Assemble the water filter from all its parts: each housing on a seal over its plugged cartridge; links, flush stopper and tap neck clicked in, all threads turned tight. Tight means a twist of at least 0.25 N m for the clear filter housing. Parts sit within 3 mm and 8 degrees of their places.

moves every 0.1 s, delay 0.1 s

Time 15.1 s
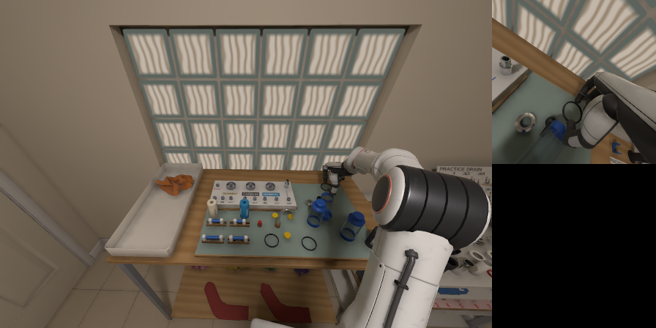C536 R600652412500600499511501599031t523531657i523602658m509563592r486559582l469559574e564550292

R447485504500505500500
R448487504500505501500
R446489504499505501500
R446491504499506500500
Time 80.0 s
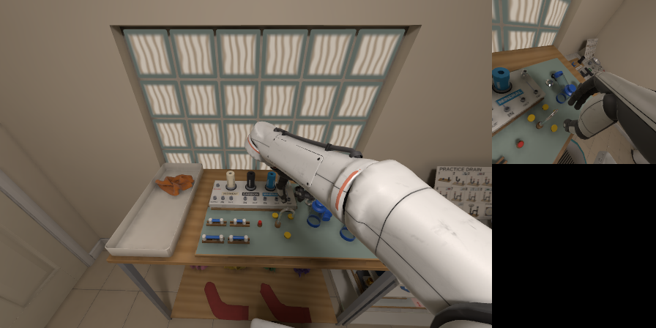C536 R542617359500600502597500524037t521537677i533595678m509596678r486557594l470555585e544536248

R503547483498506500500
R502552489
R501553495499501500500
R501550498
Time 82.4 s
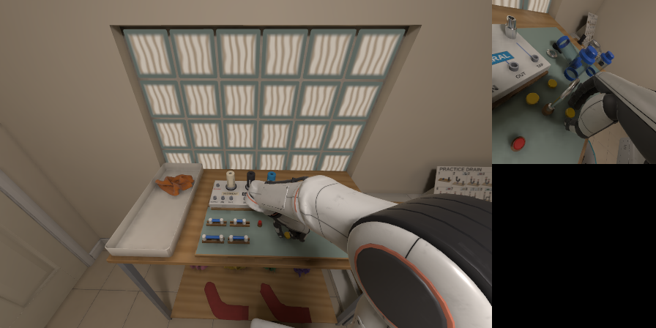C536 R543663354500600499599500515032t522542676i533594677m509595677r486557593l470555584e538538265

Rt500507499i500497500m500497500r500501497l501501497
Rt500499500i500499500m500499500r500500501l501500500
Rt500502501i500496501m500496501r500500501
Ri500497500
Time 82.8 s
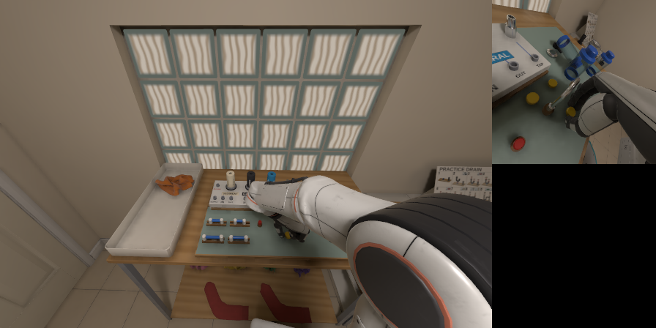C536 R543663353500600500599500515027t522545676i533592678m509592677r486557593l470556583e538538265

Ri500496500m500496500l500500501
Rt500505500i500494500m500494500
Rt500501500m500494500
Rt500502500i500499500m500499500
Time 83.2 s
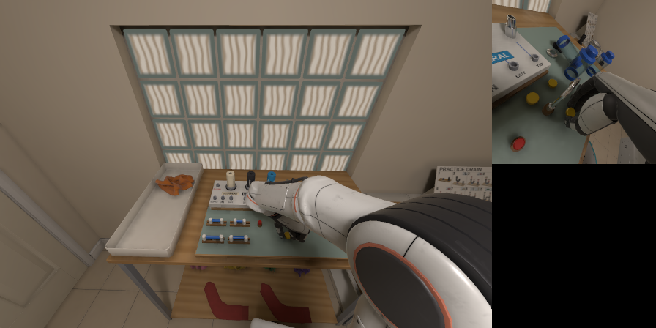C536 R543663354500600500599500515022t522545677i534588679m509588679r486557594l470555585e538538265

Rt500508497i500498498m500498498r500500498l500500499
Rt501515496i499497498m500497497r500500496l501500496
Rt501517495i499494498m500494497r500500496
Ri499493498m500493497r500500496l501501496
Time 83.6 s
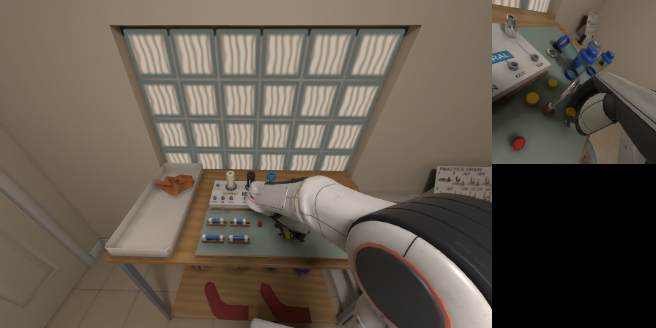C536 R543663353500600500599500515020t522547677i534588678m509588678r486557591l470556582e538538265

Ri499492498m499492497r500500496l501501496
Rr500500496
Rr500501496l500501497
Rr500501496l500501497
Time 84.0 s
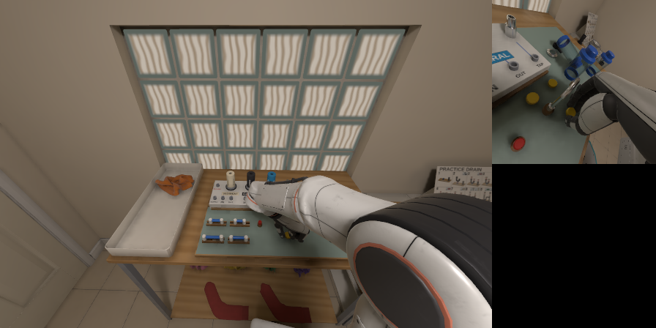C536 R543663353500600500599500515019t522547677i534587678m508587678r486557587l470557578e538538265

R500498500
R500486500r500501496l500501497
R501472500
R501458499
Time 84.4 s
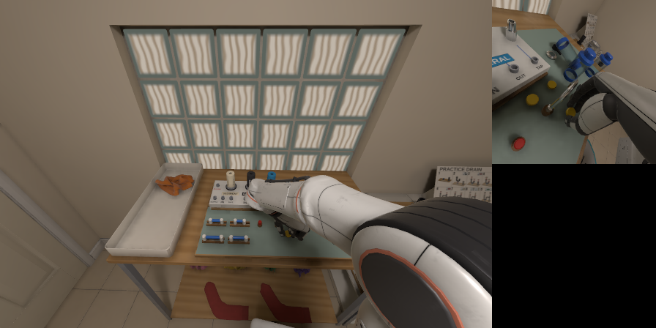C536 R543661354500600500599500515019t521547677i534587678m508587678r486558583l470558575e539538263

R501449500r499502498l500501498
R500444501
R499445502
R493450508500498499500
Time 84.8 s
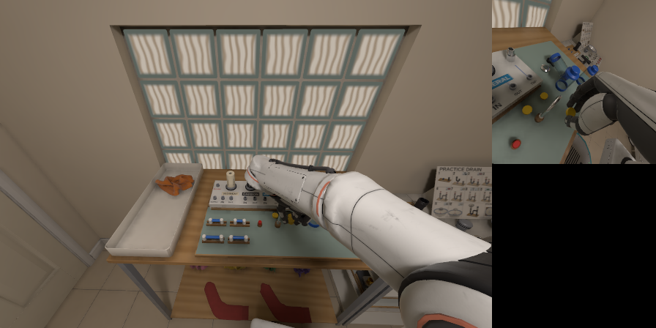C536 R543636354499600500599500515019t521547677i534587678m508587678r486560580l469559572e542536253

R487457515500495499500
R480472521499489500500
R476487526499483500500
R471497531500481500500
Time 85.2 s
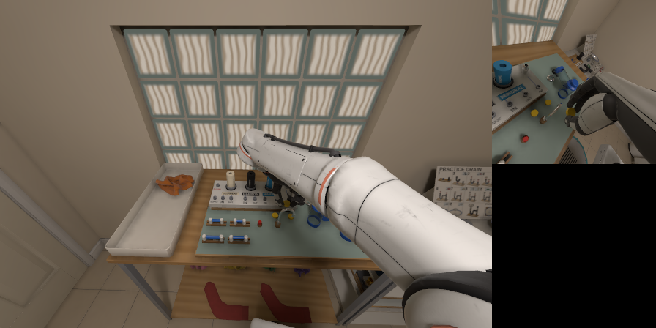C536 R536621361500600500596500527019t521547677i534587678m508587678r486560580l469559572e542536252

R467502534501481501500
R466504536501481501500
R466504536501480501500
R467503535501480501500
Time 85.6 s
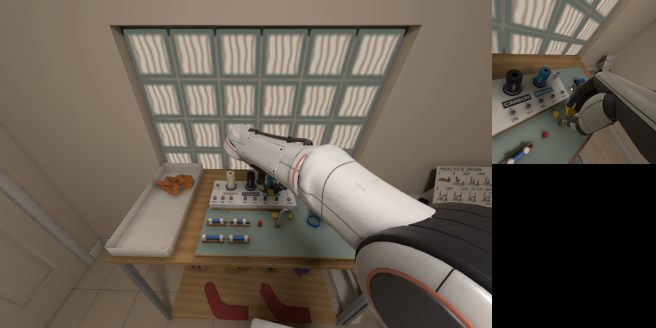C536 R522621376501600499585500553019t521547677i534587678m508587678r486560580l469559572e538537261

R466503535501481501500
R466503536502481502500
R466504536502481502500
R467503535502481501500
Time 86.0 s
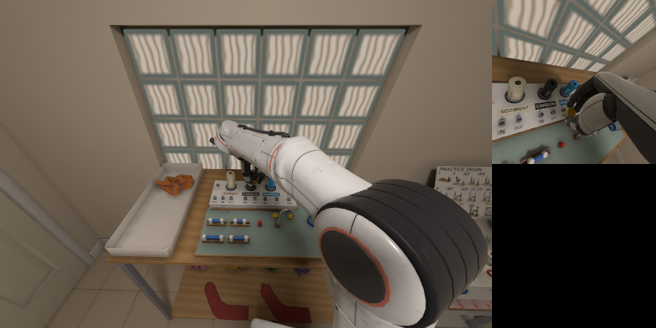C536 R507623391501600498566501575019t521547677i534587678m508587678r486560580l469559572e533540271

R466503535502481501500
R466503536502480502500
R467503536501480502500
R468503535501481502500
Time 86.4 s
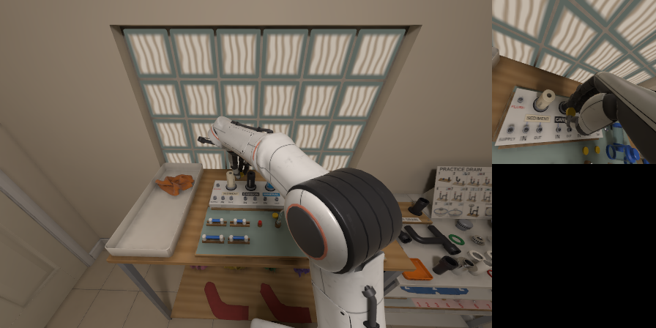C536 R492624407501600498541501591019t521547677i534587678m508587678r486560580l469559572e527545282

R470504532502483502500
R479508522502488502500
R490511511502494502500
R497507504
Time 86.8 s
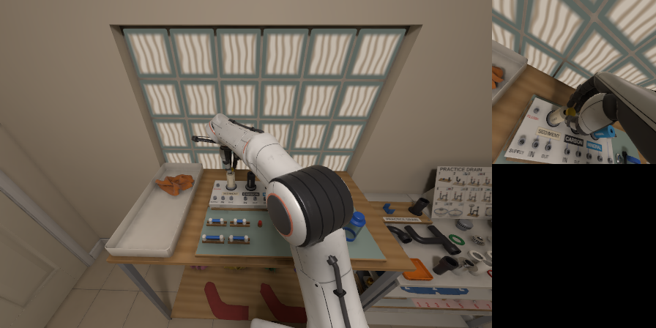C536 R480627419501600498521502598019t521547677i534587678m508587678r486560580l469559572e523551293

hold
hold
hold
R501501500499500500500
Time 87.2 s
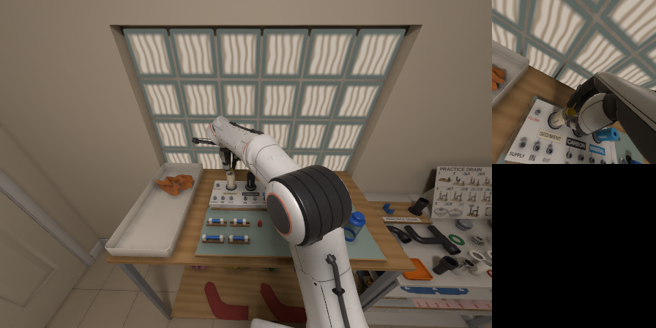C536 R480628419500600499520501598019t521547677i534587678m508587678r486560580l469559572e522552293

R501502501498500500500
R501503501497500500500
R501502500497500500500
R501504499
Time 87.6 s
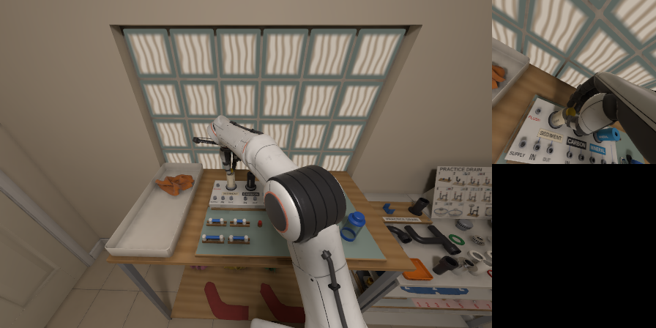C536 R480630420500600496520503598019t521547677i534587678m508587678r486560580l469559572e522553295

R501506499499500500500
R501504499
hold
hold
R501502498t501507498i499496499m500497499
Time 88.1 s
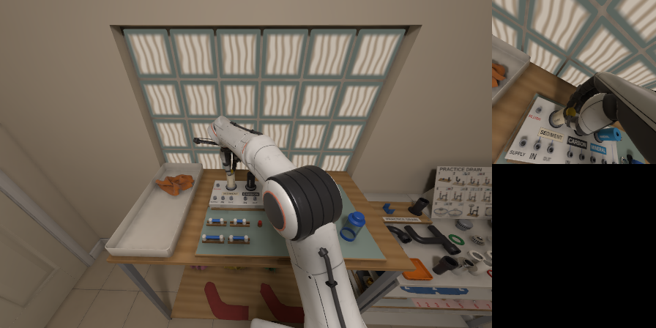C536 R480631420500600495520505598019t521547677i534587678m508587677r486560580l469559572e522554297

R501501498t500501500i500500501m500500501
Rt500499500i500501500m500501500
R501500499t500499500i500502500m500502500
R501499499t500498499i500502499m500503499
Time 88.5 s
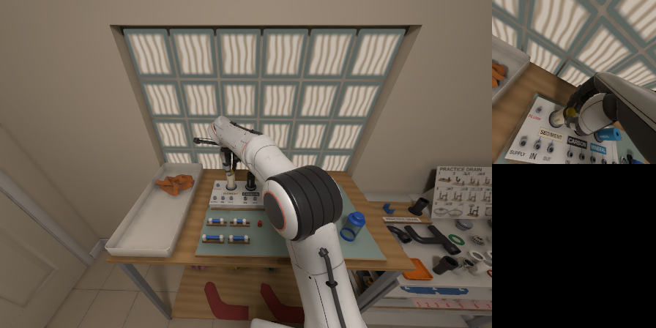C536 R480631420500600494520505598022t521545677i534588678m508588678r486560580l469559572e522554297

Rt500498500i500503500m500503500
Rt500494500i500505500m500505500r500500504l501498504
Rt500495500i500504500m500503500r500498505
Rt500497500i500502500r500496506l501497509
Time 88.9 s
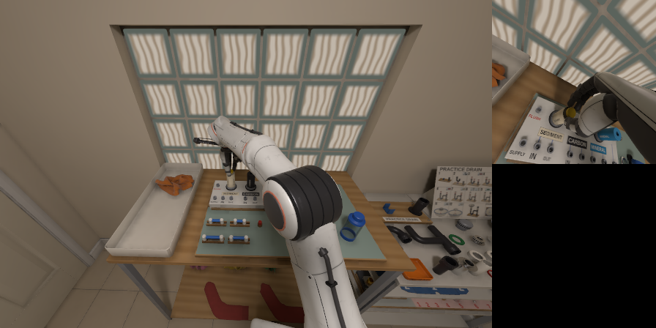C536 R480631420500600494520506598030t521541677i534592678m508592678r486560582l469558574e522554297

Rr500498508
hold
Rr500501505l500500502
R500498498r500500503l501500503
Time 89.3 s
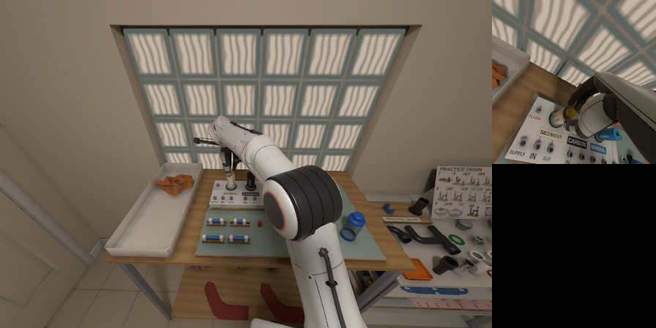C536 R480631420500600494520506598033t521539677i534593678m508593677r486557590l469556582e522554297

Rm501500501r500500503
R501498498
hold
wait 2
R502489502501500500500
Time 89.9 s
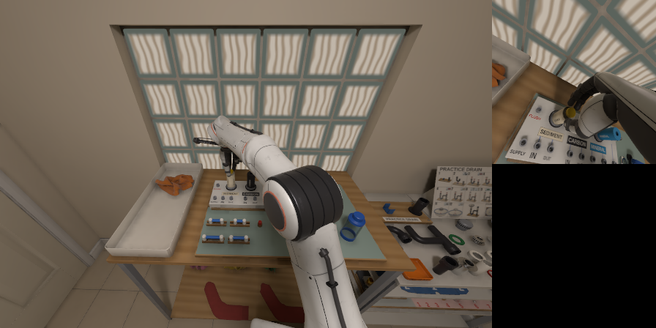C536 R480631420500600494520506598033t521540677i534593678m509593678r486557594l470556584e522554296

R503481507502500500500
R506485516504500500500
R509498522504500500500
R507506516503500501500
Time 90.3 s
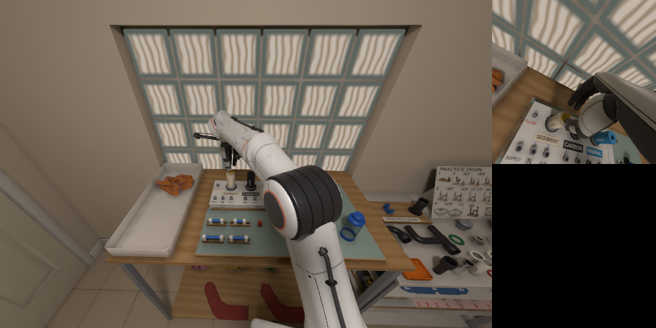C536 R481626424501600498520502598033t521540677i534593678m509593678r486557594l470556584e522555298

R503509505
R500509498
R501511497
R501513498
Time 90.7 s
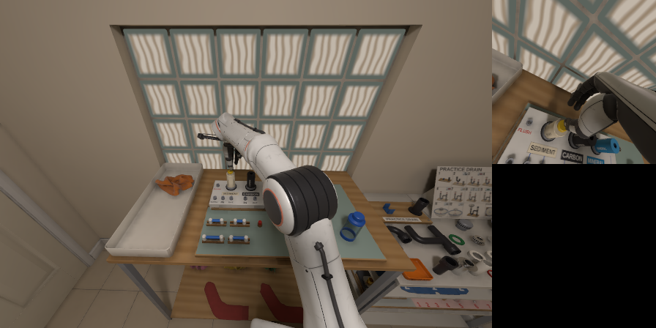C536 R482628429500600500520500598031t522541676i534593678m509593678r486557594l470556584e522556300

R501517498t500497501
R501520498
R501523498t501497501
R501524499
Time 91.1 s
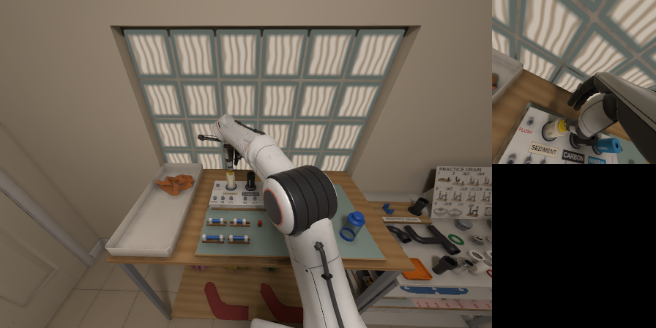C536 R482629429499600500519500598031t521541676i534593678m509593678r486557594l470556584e522557301

hold
Rt501496502
Rt502496502
R502521499t502495502
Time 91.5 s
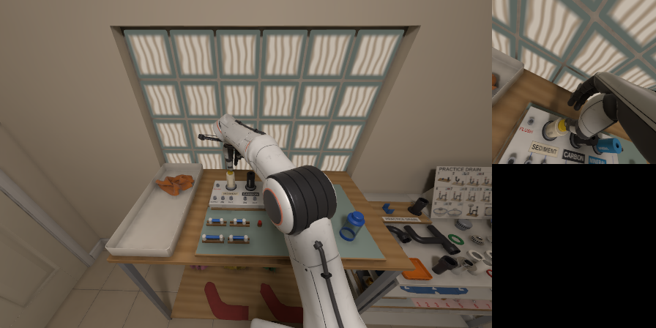C536 R482629429498600499519501598031t520541676i534593678m509593678r486557594l470556584e522557302

R502512499
R501500498t502494502
R499484493502500498500
R497470484t500499501m500499500
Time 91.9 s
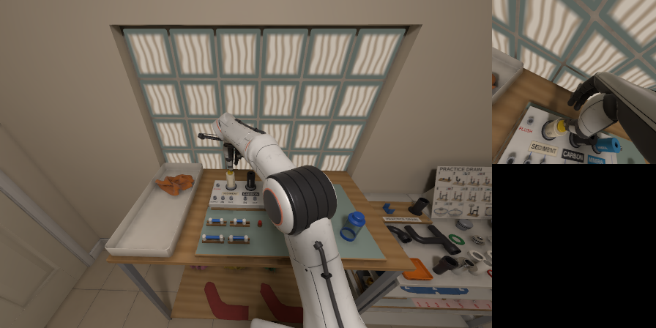C536 R482628428499600498520502598035t522538677i534593678m509593678r486557594l470556584e522557300

R495476467502498499500t499503499i500499500
R492495453501497500500t499505499i499500500
R491507447500497500500i500499500
R491508447499497500500m500499500
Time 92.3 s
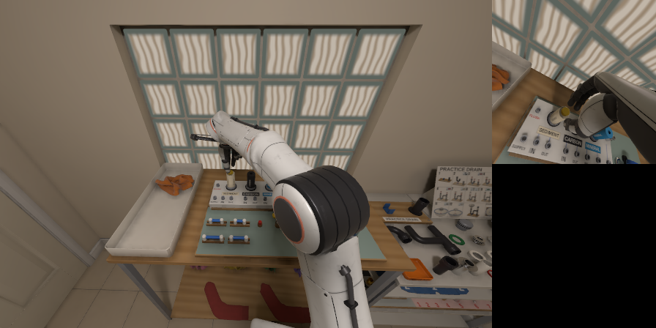C536 R479622413500600501516499599032t522540677i533593678m509592678r486557594l470556584e524549289

R490510447499497500500t500505499i500498500m500497499r500500499l500500499
R490512448499497500500t500502500i500498500m500499500r500499500l500499500
R491514449499497499500t500504499m500497499r500500499l500500499
R491516449498497500500t500499500i501500500m499500500r500500501l500500501
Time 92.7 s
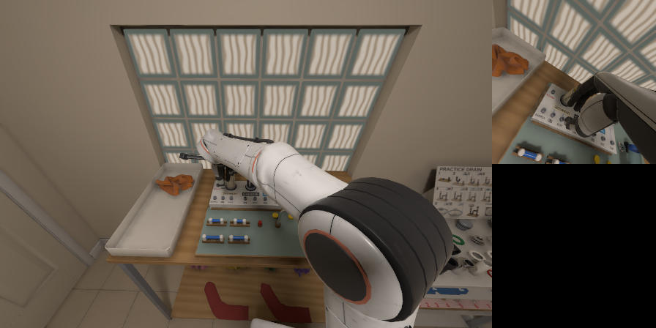C536 R475626393500600502512498599026t522543676i533591678m509590678r486557593l470555584e529541272

R491519450498497500500i500499500
R492521452498497500500i499500500
R491523452498497500500t500504499i499497499m500498499r500500499l501500499
R491524452499497500500t500501500i500498500m501499500r500500499l501500500
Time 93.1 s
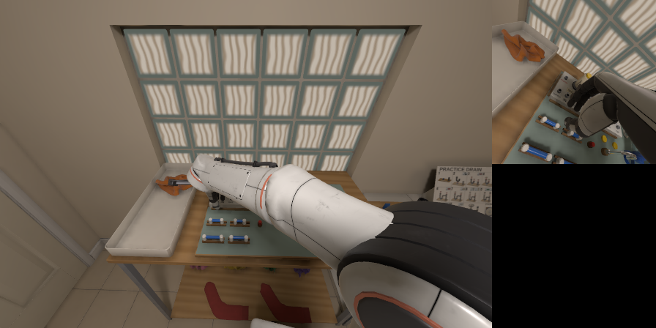C536 R470636369500600501507499600026t521543676i533590678m508590678r486557594l469555585e534538261

R492524454499497500500t500507498i500496499m500497499r500500498l501500499
R493524457498497500500t501516495i499492498m500493497r500500496l500501497
R495522470498498500500t500499501i500501501m500500501r500500501l500500501
R498520484t500501500i500499500m500499500r500500501l501500500
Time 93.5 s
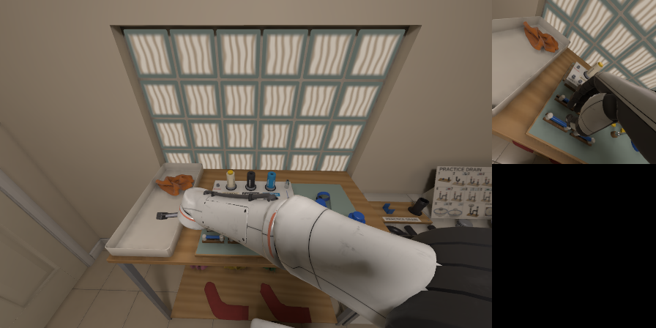C536 R467647351500600501503499600009t522554673i533584676m509585676r486557591l470556583e538537254

R500513494t499489503i501505501m500504502r500500503l500500502
Rl500500501
hold
Rt500498501
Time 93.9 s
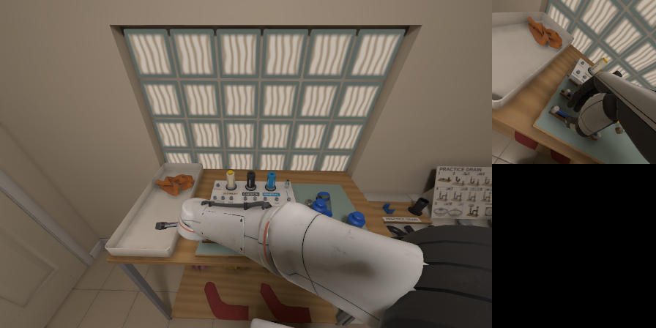C536 R466651348500600500502500600022t521545676i534588677m509588677r486557594l470556585e537537254

hold
hold
R501500500
R501500501
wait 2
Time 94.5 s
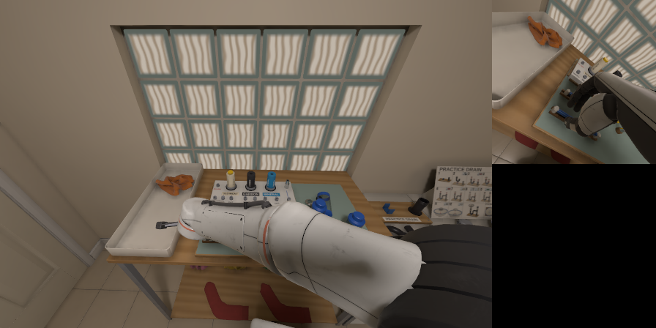C536 R466651348500600500503500600024t521544677i534589678m509588678r486557594l470555585e537537255

hold
R500508500501500501500t500501500i500499501
R500517500t500502500m500499501
R501520500t501505499i500499500m500499500r500500499l501500499
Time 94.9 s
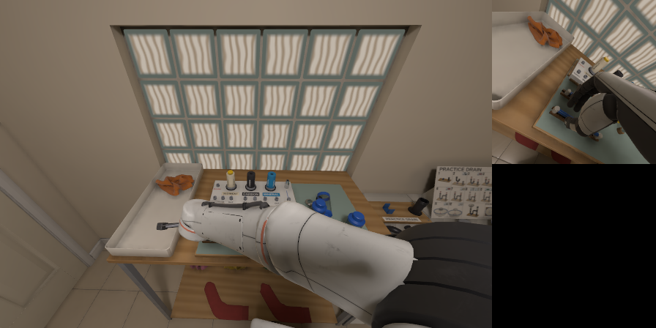C536 R466654349500600501503499600023t521544677i534589678m509588678r486557594l470555585e537537255

R501516499t501513497i499495498m500494498r500501496l501500497
R501509499t500501500i500499500m500499500r499500500l501500500
Rr500500501l500500501
Rt499493502
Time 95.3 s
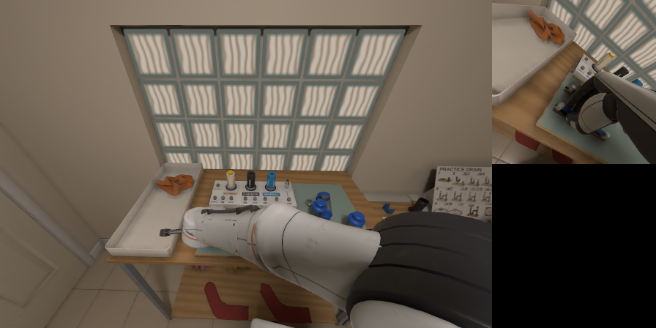C536 R466660349499600501502499600013t522551676i533586678m509585677r486557592l470555584e534537258

R501499500
Rt500505500i500494500m500495500
hold
Rt500507500i500494500m500495500
Rt500505500i500493500m500495500
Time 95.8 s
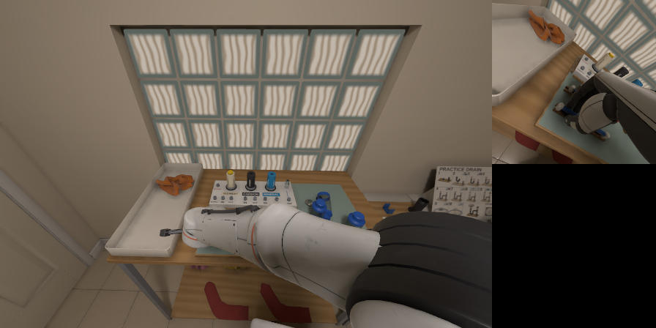C536 R466660349499600501502499600012t521550677i534583679m509583678r486557594l470555585e534537258

Rt501507498i499495498m500496498r500500499l500500499
Rt502521492i498489495m499490495r500500496l500501497
Rt504535484i496483492m499485491l501501496
Rt505539482i496482492m499483491r500500496l501501496
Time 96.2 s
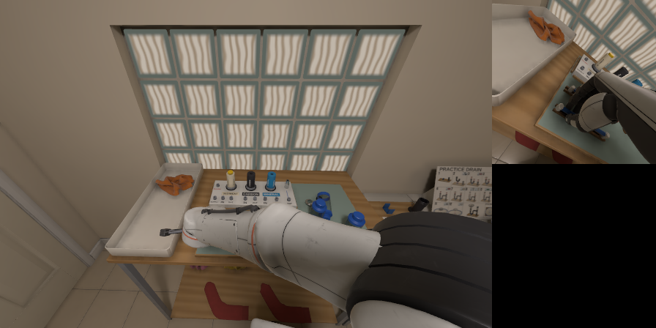C536 R466660349499600501503499600007t521552677i534580678m509580678r486557592l469556584e534537258

Ri496481492r500500496l501501496
Rm499483491r500500496
Rr500501496l501501497
Rr500501496l500501497
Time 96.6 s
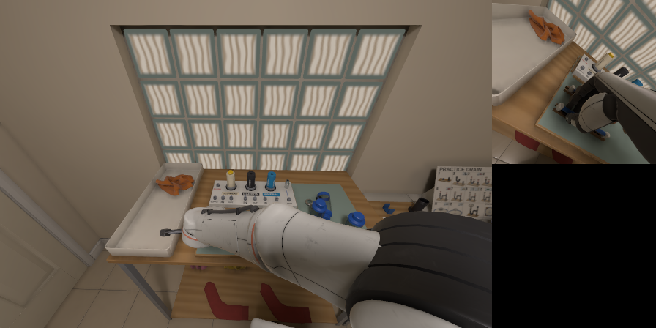C536 R466660349499600501502499600006t521553676i534580678m509580677r486557587l470557579e534537258

hold
R501493500r499501496l500501497
R501482500
R505474508r499501497l500501497
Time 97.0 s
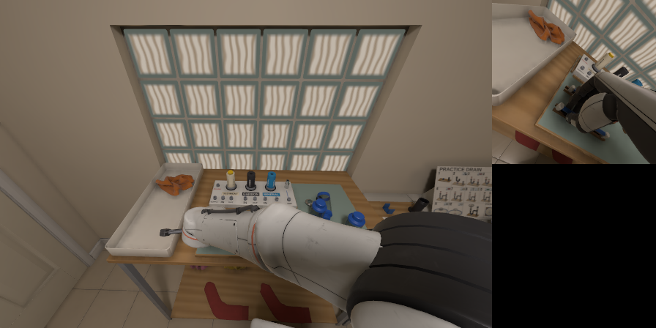C536 R466660349500600501503499600006t521554676i534580678m510580677r486558583l470558576e534537257

R511472524499501500500
R517476536r500502498
R520478542498500500500
R522481543
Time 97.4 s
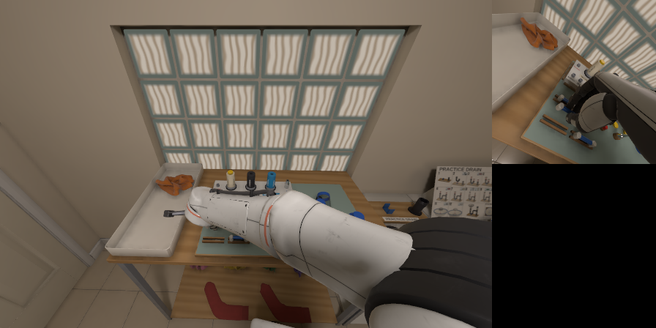C536 R470648358499600500503500600006t521554676i534580678m510580677r486559580l469559573e537537257

R522485544499500500500
R522491544499500499500
R523496545499500499500
R523500546
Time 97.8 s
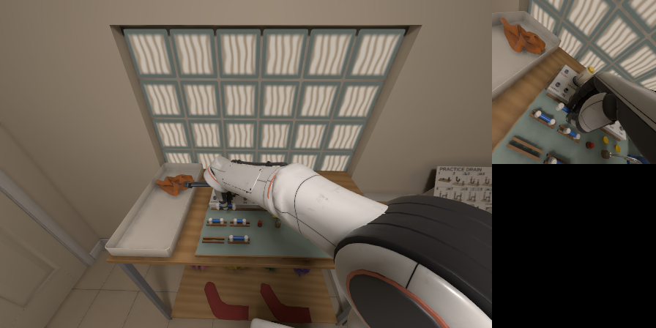C536 R479642377500600496503504600006t521554676i534580678m510580677r486560579l469559572e534538265

R523502545500501500500
R519506536500501500500
R513511523
R506511510501500500500
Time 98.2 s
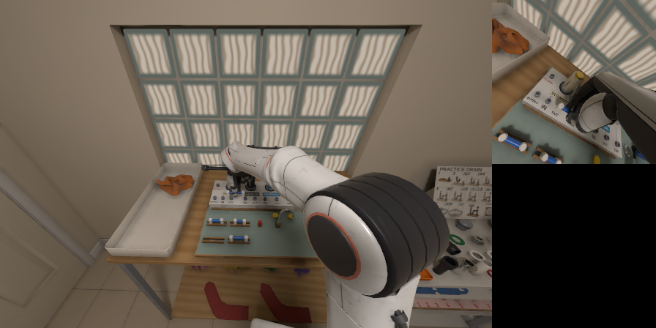C536 R488643395500600492503507600006t521554676i534580678m510580677r486560579l469559572e531542277

R502504502
hold
hold
hold
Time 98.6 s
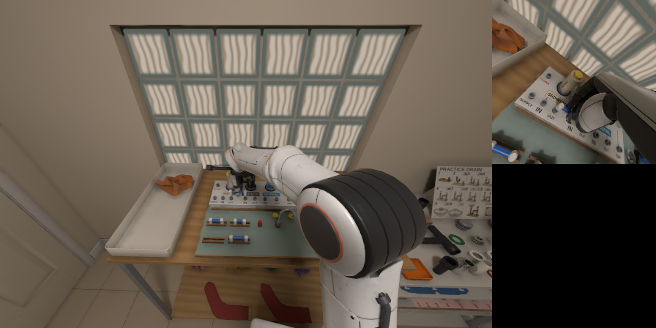C536 R490646398500600493503507600006t521554676i534580678m510580677r486560579l469559572e531543280

hold
hold
R500499498
hold
hold
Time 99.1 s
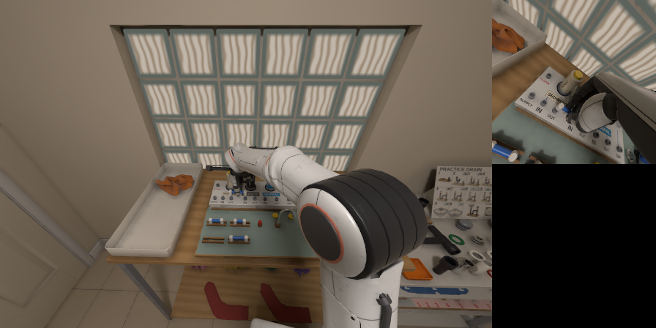C536 R490646398500600493503507600006t521554676i534580678m510580677r486560579l469559572e531543280

hold
R501504499500501500500
R502509499499502499500
R502511499
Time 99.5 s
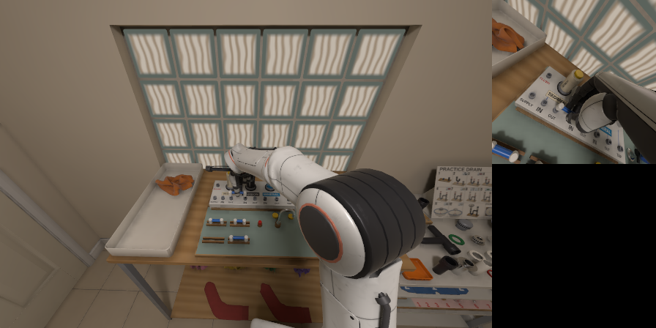C536 R490647398500600493504507600006t521554676i534580678m510580677r486560579l469559572e531543280

R501511499500501500500
R501510499
R501509498
R501512498
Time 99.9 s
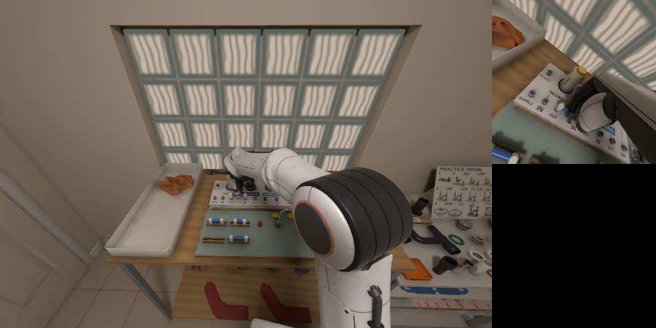C536 R490651399500600493506507600005t521553676i534580678m510580677r486560579l469559572e530544282

R501514498
R501514497
hold
hold
R501508498
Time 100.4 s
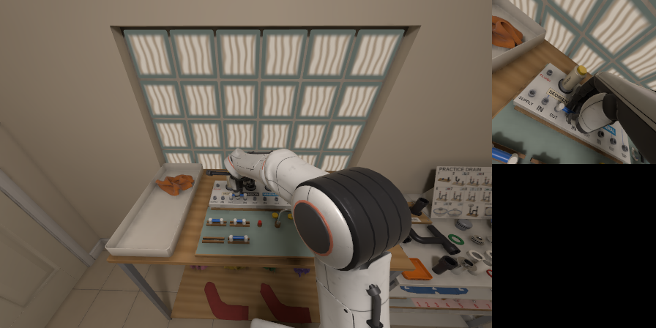C536 R490652399500600494505506600005t521553676i534579677m510580677r486560579l469559572e529544283

R501502498
R501497498
R501494498
R501493498
